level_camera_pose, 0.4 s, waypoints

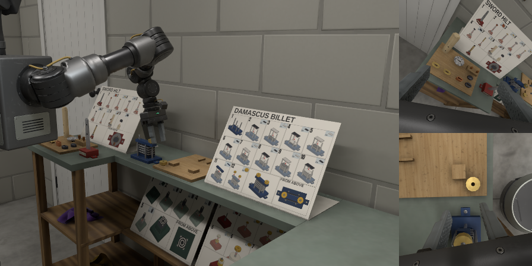R -164 379 1510, 21 97 -15, -57 0 -82, 46. L -836 131 1723, 60 64 48, 79 -36 -50, 110. Base. Camera 1306, 0 23 97, 100 -1 0
R459595628521597485443500418046 L291533681560564548579464450110 B500500500

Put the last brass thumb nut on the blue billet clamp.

R463598622538592493481500402046
